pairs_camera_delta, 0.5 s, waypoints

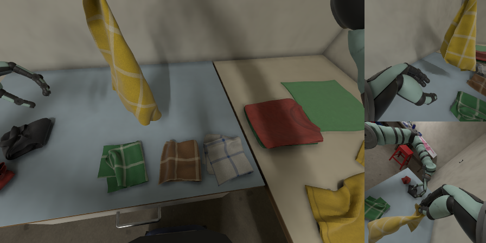R -124 -185 188, -2 58 82, -100 6 -8, 0, tips 13 39 103, 18 44 105, 3 41 104. L -321 -55 330, 60 61 52, -30 78 -56, 27, tips 13 -19 105, 18 -59 106, 4 -59 105. Base. Head -5 38. Camera 566, 3 -57 -82

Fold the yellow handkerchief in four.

R: position x=+3 y=+3 z=-5 rotation rx=+0.2 ry=-3.7 rz=-5.4 thumb thumb_x=+4 thumb_y=+26 thumb_z=-15 index index_x=-3 index_y=-22 index_z=-12 middle middle_x=+1 middle_y=-6 middle_z=-4 | L: position x=+24 y=-12 z=-2 rotation rx=-1.3 ry=+3.6 rz=+1.2 grip=-2 thumb thumb_x=-1 thumb_y=-1 thumb_z=+0 index index_x=+0 index_y=+1 index_z=+0 middle middle_x=+0 middle_y=+0 middle_z=+0 | base forward=+0 left=+0 turn_left=+0.0 | head pan=-0.7 tilt=+0.0
